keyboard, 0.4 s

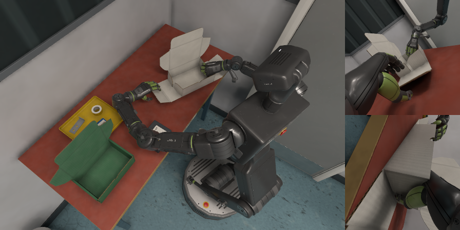R 235 1067 971, -39 64 66, -86 0 -51, 0, tips 16 39 124, 20 52 125, 4 51 126, -13 51 122, -27 50 110. L -70 1025 744, 53 76 38, -62 65 -44, 59, tips 15 -9 124, 20 -84 125, 5 -84 125, -13 -85 122, -28 -87 109. Base. Camera 1969, 3 86 51, 100 -3 0

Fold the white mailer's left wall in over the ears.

L> d2 f21
